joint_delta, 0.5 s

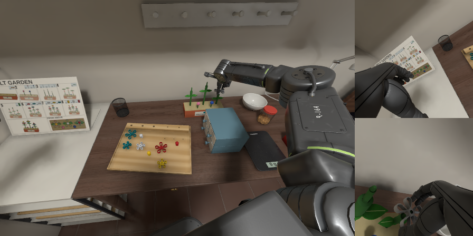R joints 101 52 -119 66 63 -60 80, 640 -490 167, 5 -5 -100, 61 -79 7, 49, tips 13 8 105, 20 70 106, 6 70 105, -8 35 51, -18 34 46. L joints 155 77 -132 119 88 -74 40, 458 336 353, 0 0 -100, -100 0 0, 81, tips 13 10 103, 18 -89 104, 3 -90 105, -11 -90 102, -24 -88 86. Torso joints 672. Base. Head -21 46. Camera 129 -29 593, 65 -25 -72, -35 -93 0

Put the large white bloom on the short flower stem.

R495489518456559492439485t500503500i500499500m500498500r500500500l500500500 B500500500
